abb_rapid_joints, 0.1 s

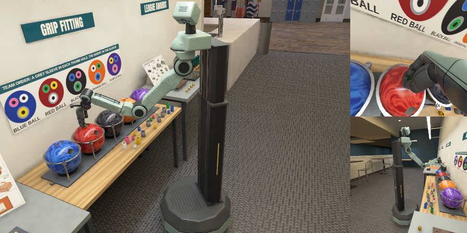R joints 14 40 77 -23 -94 54, 749 -229 242, 9 13 -99, 30 -95 -10, 4, tips 20 41 149, 30 55 148, 8 75 150, -14 52 67. Torso joints 660. Base. Camera 552 1426 1100, -24 -85 -48, -96 29 -4
MoveAbsJ [14.1,40.1,77.4,-22.9,-94.2,54.3], vmax, fine, tool0;
g_MoveTo 4.5;
Set_thumb [20.3,41.1,148.8];
Set_index [30.1,54.6,148.3];
Set_middle [8.3,74.9,150.0];
Set_ring [-13.5,52.2,67.0];
Set_torso [659.6];
Set_base [0.0,0.0,0.0];

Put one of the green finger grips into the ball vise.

MoveAbsJ [12.3,41.7,73.7,-27.5,-94.4,53.8], vmax, fine, tool0;
g_MoveTo 0.0;
Set_thumb [20.2,41.6,148.8];
Set_middle [8.3,74.5,150.0];
Set_ring [-13.5,52.2,66.9];
